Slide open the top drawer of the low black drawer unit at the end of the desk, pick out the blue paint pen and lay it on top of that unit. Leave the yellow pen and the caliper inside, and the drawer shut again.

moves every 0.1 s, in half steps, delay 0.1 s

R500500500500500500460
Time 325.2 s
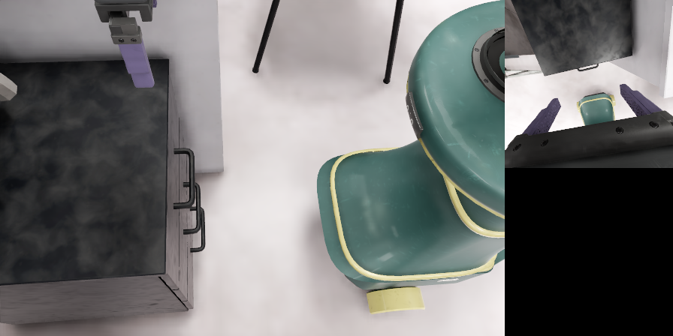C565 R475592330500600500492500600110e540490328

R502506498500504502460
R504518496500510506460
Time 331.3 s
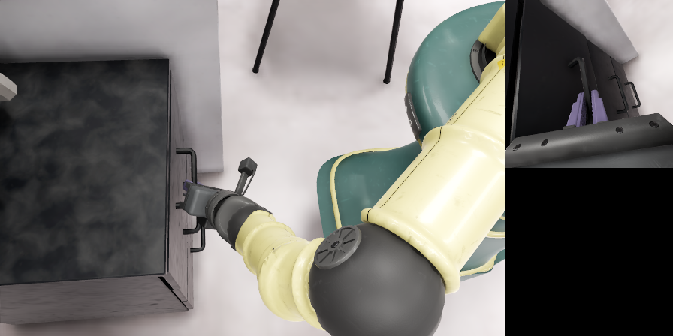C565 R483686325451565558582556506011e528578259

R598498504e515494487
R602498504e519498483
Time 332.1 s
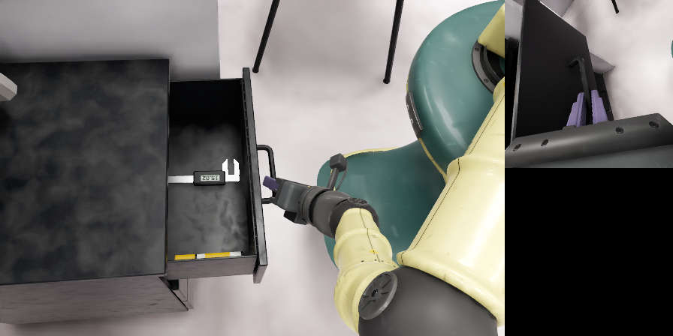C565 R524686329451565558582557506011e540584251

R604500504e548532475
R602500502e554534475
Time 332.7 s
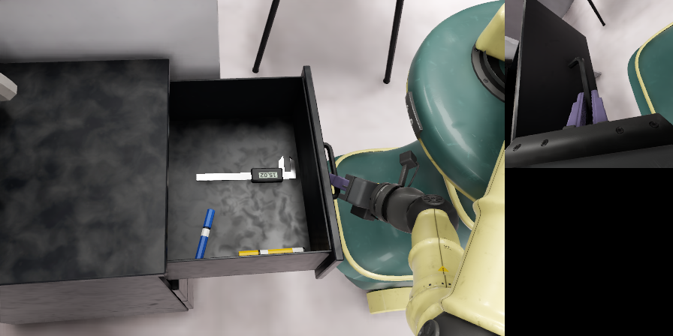C565 R553686331451565558582557506011e554594245

R564500500e547520487
R544500499e545510487
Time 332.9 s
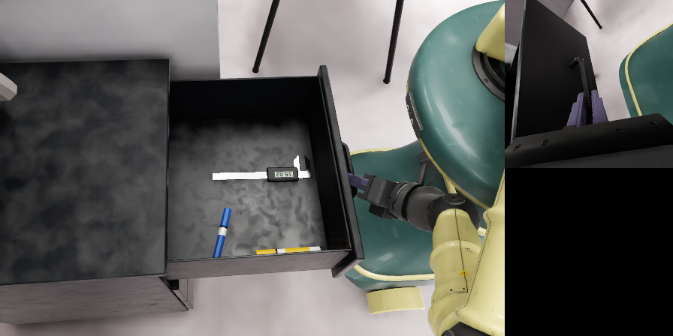C565 R562686332451565558582557506011e562599243

R528500498e535502488
R516500497
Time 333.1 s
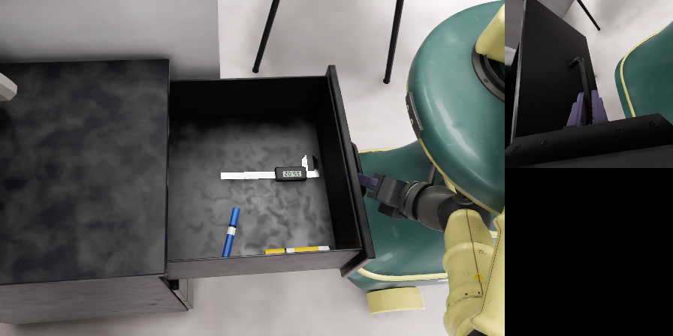C565 R565686332451565558582557506011e566599242

hold
hold
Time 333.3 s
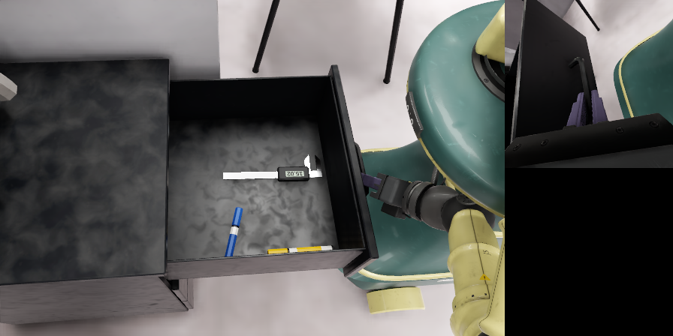C565 R565686332451565558582557506011e567600242

R504500496500500498520
hold
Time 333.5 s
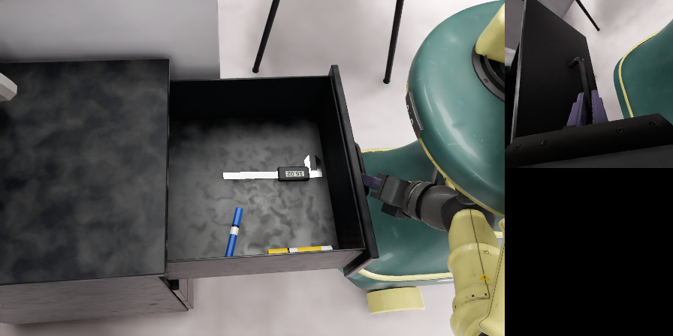C565 R565686332451565558582557506011e567600242

hold
hold
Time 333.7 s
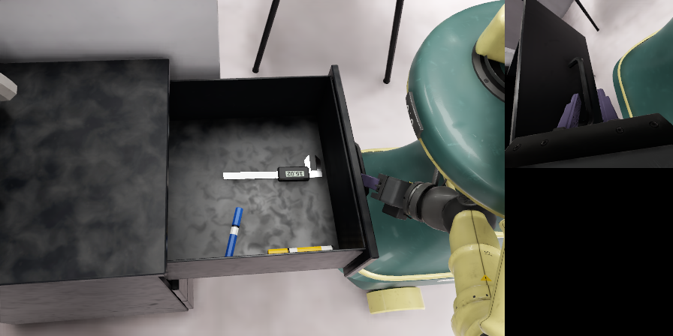C565 R566686331452565559583556506031e567599242

R500498498
R509488488
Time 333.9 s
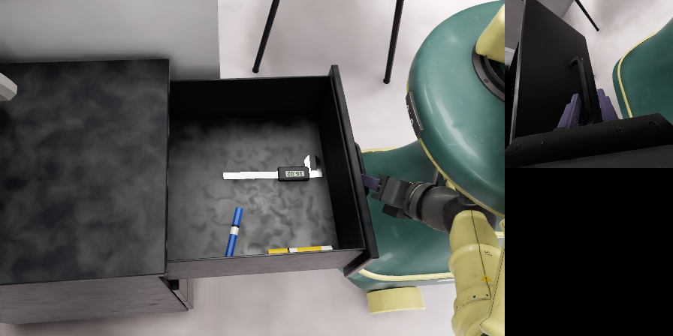C565 R566686331452565559583556506031e567599242

R517474479502500500500
R522452473512498499500
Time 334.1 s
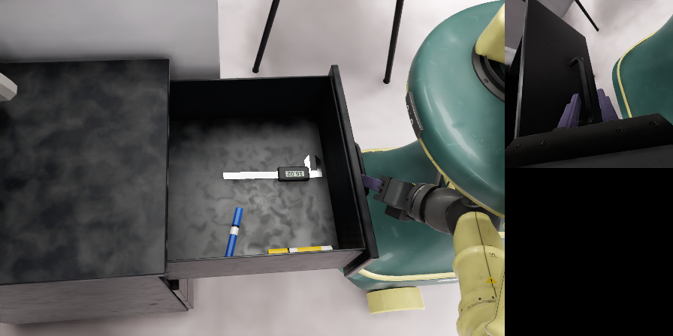C565 R567684330452565559583556506031e567598241

R522432469524494497500
R522422461526492496500
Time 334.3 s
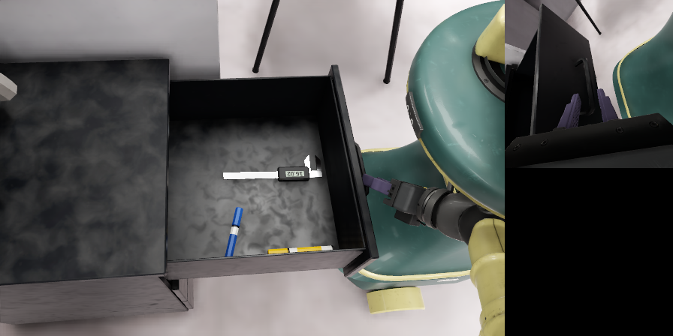C565 R570676326451560563583554513031e572587238

R519416451525492491504
R495422442521488487500
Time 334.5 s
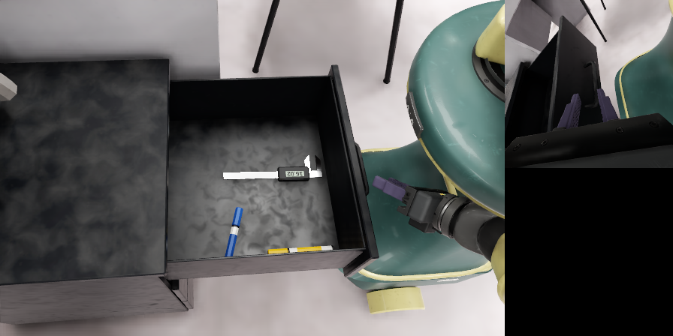C565 R572667320450556566584550520035e573576236

R466432436517482483500
R437448440513480477500
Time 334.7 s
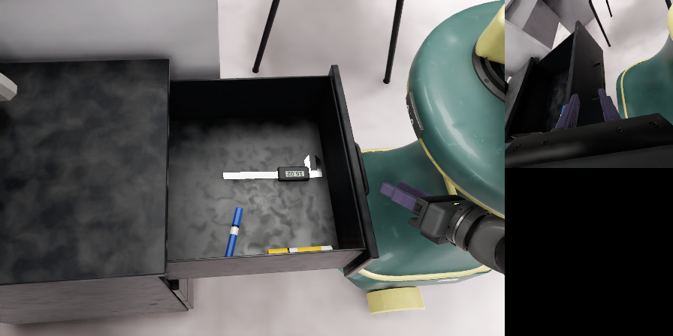C565 R571661315450555567585545527035e571570236

R419460445511478475500
R413470453510476475500
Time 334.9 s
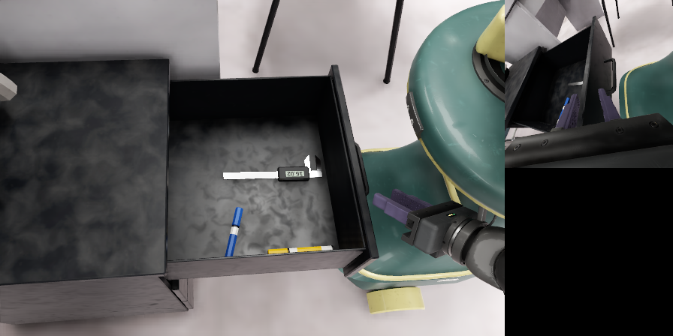C565 R561655307450557565587533537035e560554241

R410474455508476474500
R410480467506476474500
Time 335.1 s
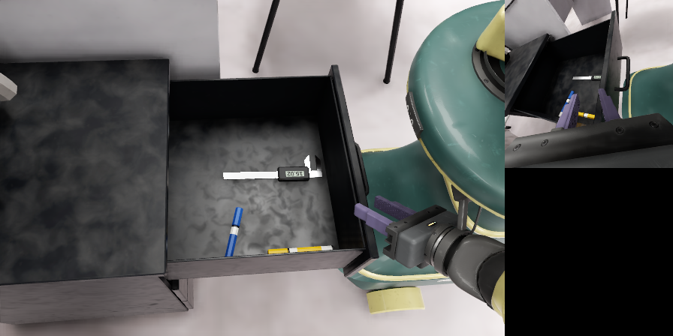C565 R553653303450559563586526544035e556550244

R411488479502474474500
R412500495498474474500
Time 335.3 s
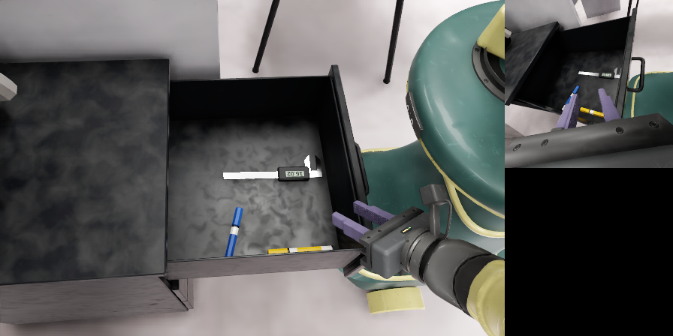C565 R544651300451563560584516552035e549542250

R413510509494474474500
R416520525491474475500
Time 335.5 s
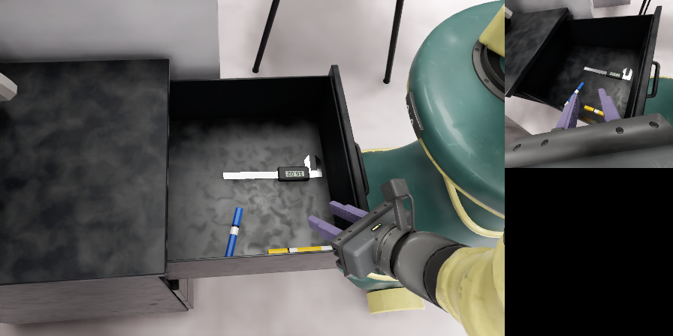C565 R534652299452569554580509560035e542537256

R420528539487474477500
R425536548485476477500e410500597
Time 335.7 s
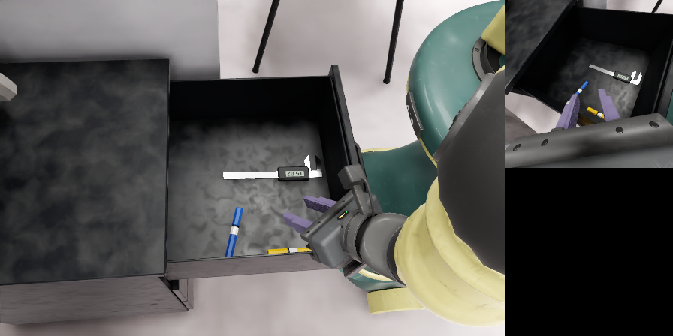C565 R525654303453575547574504567035e534535264

R429538552485478477500e411504609
R439534547487480481500
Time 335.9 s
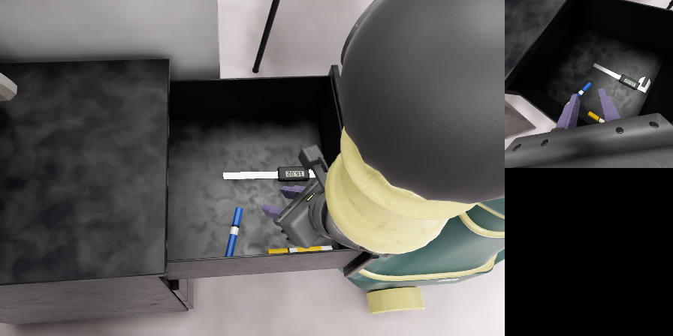C565 R514660309458583537567501575035e520535280

R450526539487484485500
R464518528491488487500
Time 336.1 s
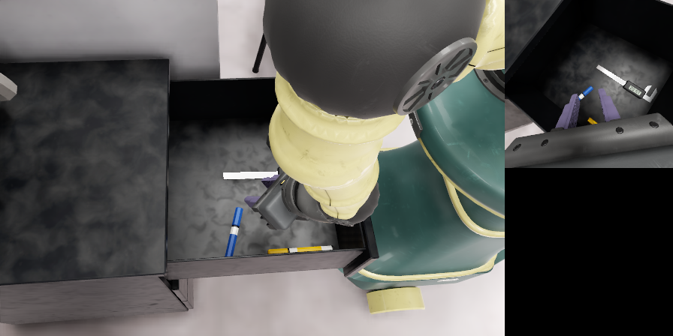C565 R510662313460586532563500578035e516535285

R475512519494492492500
R487506509
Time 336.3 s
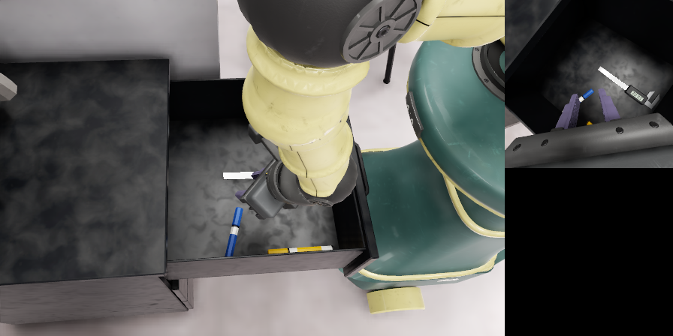C565 R506664316463589527559500581035e511535294

R496502504498498500500
hold
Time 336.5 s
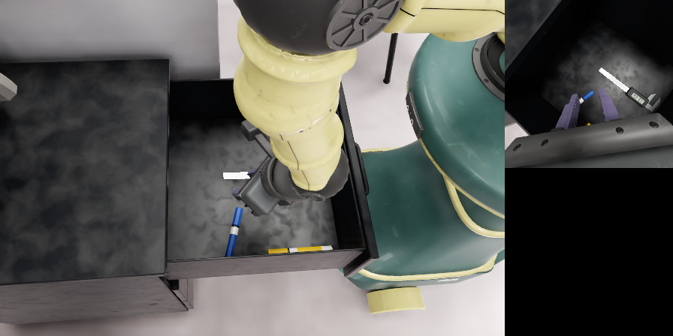C565 R505664316463589527559500581035e511535295

hold
R500504498496506498500
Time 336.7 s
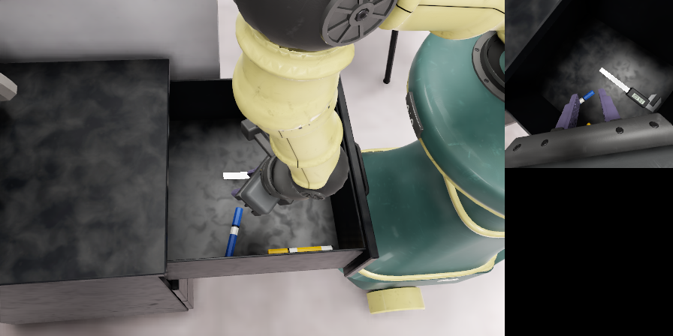C565 R505665316463589526558500581035e511536296

R500510496492512498500
R498516494486518495500
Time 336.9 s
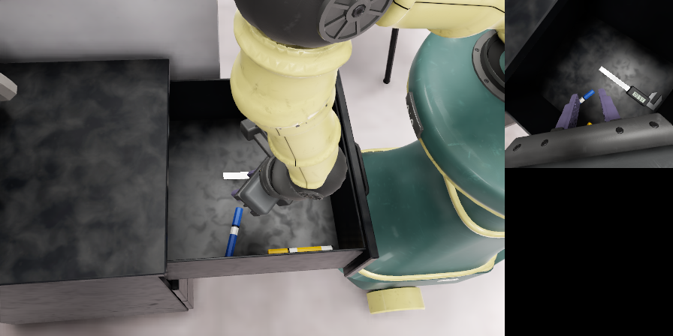C565 R505666316465590525562502578035e510536297

R498520492482522493500
R498522492480526493500
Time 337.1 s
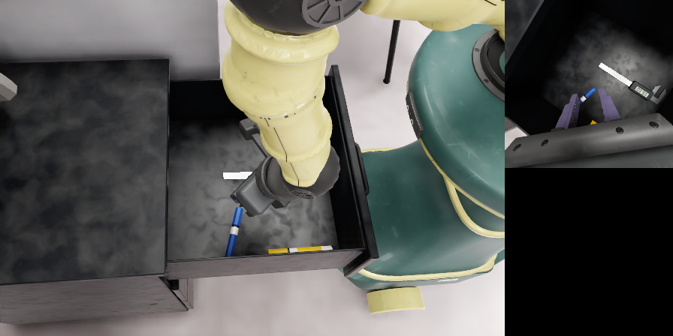C565 R505668315470593522568505573035e508536302

R496524492478528493500
R496524492478528493500
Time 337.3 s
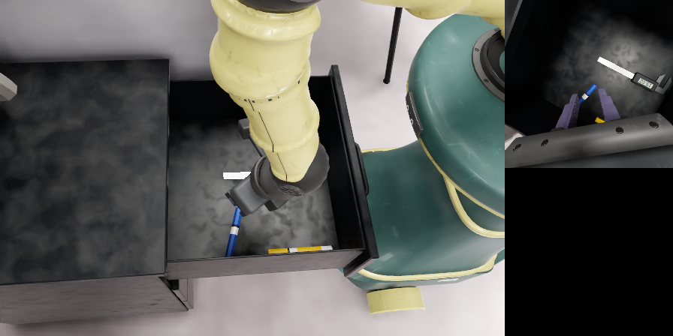C565 R505671314474595518576508565035e506538308

R499522490479528491500
R499520490479526491500
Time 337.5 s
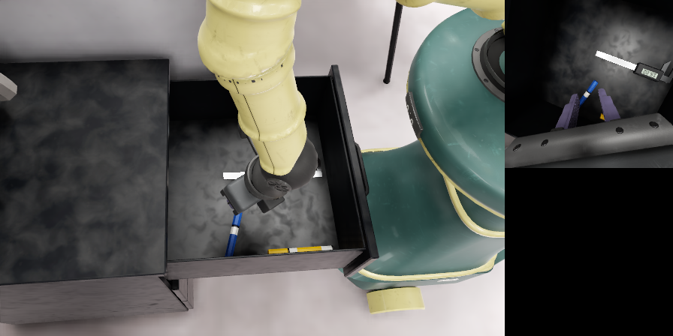C565 R504673313479597513583510555035e504539314

R496522492478526493500
R497522490478528493500
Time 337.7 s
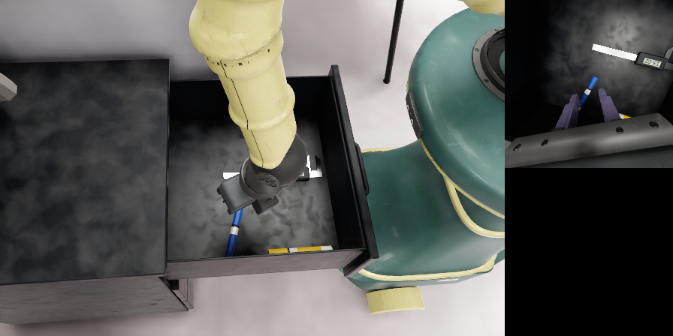C565 R504675312483598507588512546035e502541321

R499522490478528493500
R497520490478528493500
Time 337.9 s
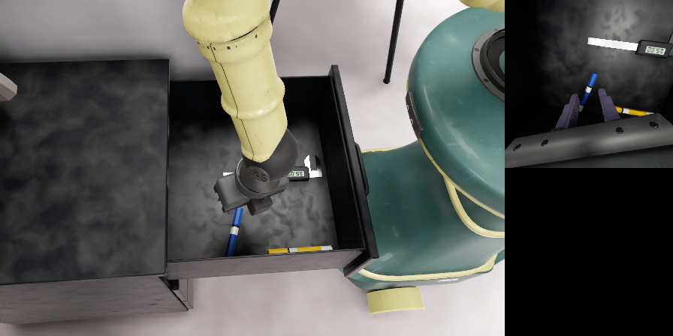C565 R504678311486599501593512535035e501544328

R496520492478528493500
R497520490478526493500
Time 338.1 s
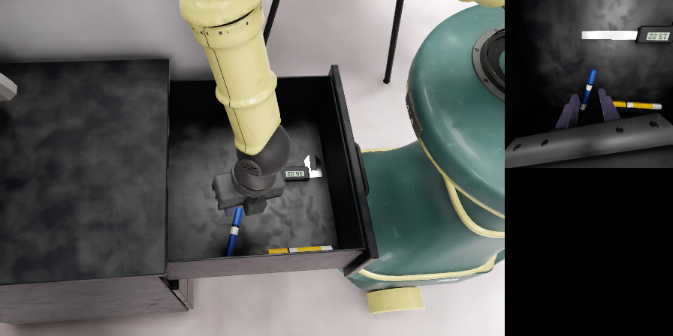C565 R503680310489599496596512527035e500546332

R497522490479526491500
R497522490479528491500
